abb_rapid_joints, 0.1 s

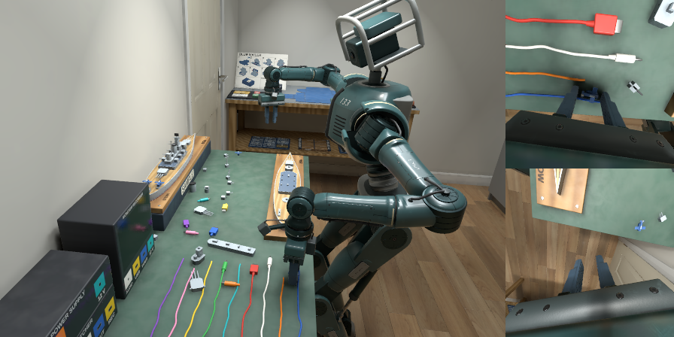R joints 111 80 -105 114 96 -94 -80, 378 -380 148, -1 0 -100, 91 41 -1, 25. L joints 117 114 -126 119 -105 85 1, 255 491 14, 1 0 -100, -14 -99 0, 42. Torso joints 388. Base. Camera 298 1252 655, 9 -90 -42, -99 -11 3
T_ROB_R: MoveAbsJ [110.8,79.6,-104.7,114.0,95.9,-94.4,-80.2], vmax, fine, tool0;
T_ROB_R: g_MoveTo 24.7;
T_ROB_L: MoveAbsJ [116.8,114.1,-126.3,119.2,-105.0,84.9,0.8], vmax, fine, tool0;
T_ROB_L: g_MoveTo 41.6;
Set_torso [387.6];
Set_base [0.0,0.0,0.0];

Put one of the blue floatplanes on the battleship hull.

T_ROB_L: g_MoveTo 27.6;
Set_base [0.0,0.2,0.0];
